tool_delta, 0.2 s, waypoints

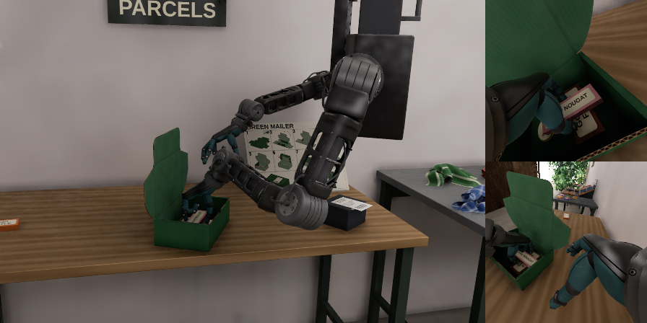R -63 419 1621, 0 91 -42, -100 -3 -9, 96, tips 15 -12 123, 24 106 124, 6 107 125, -10 40 66. L -133 559 1419, 0 100 -1, 98 0 -21, 36, tips 15 -12 124, 15 -82 125, 6 -43 74, -10 -40 66. Base. Camera 597, 1 25 97, 100 -3 0

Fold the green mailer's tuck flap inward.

R500500500t500502500i500499500m500499500r500500500 L501500479t500500500i500500500m500500499r500500499 B500500500
